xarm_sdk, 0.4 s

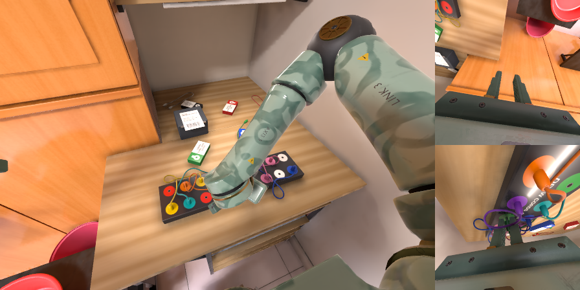R 388 -213 47, 32 -54 -78, 87 50 1, 11. L 452 274 266, 50 0 -87, 0 100 0, 26. Base. Head -20 47. Camera 179 -27 485, 64 -24 -73, -34 -94 0
right.set_servo_cartesian([388.4, -212.8, 46.6, 179.4, 38.5, 119.6])
right.set_gripper_position(82)
left.set_servo_cartesian([451.9, 273.7, 266.2, 179.7, 29.8, 179.7])
left.set_gripper_position(198)
base.move(0.0, 0.0, 0.0)
head.move(-20.1, 46.8)

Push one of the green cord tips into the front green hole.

right.set_servo_cartesian([388.0, -213.1, 48.6, 180.0, 41.7, 120.0])
right.set_gripper_position(0)
left.set_servo_cartesian([451.9, 273.5, 266.0, 179.7, 29.8, 179.7])
base.move(0.1, -0.1, 0.0)
